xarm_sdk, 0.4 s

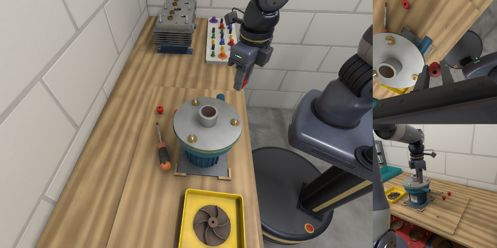R 359 262 251, 1 -1 -100, -16 -99 0, 25. Base. Camera 262 693 596, 33 -52 -78, -85 -53 0
arm.set_servo_cartesian([359.1, 261.5, 251.3, 179.7, -0.4, -9.4])
arm.set_gripper_position(195)
base.move(0.0, 0.0, 0.0)

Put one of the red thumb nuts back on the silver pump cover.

arm.set_servo_cartesian([329.7, 344.3, 246.7, 179.9, 0.0, 31.2])
arm.set_gripper_position(3)
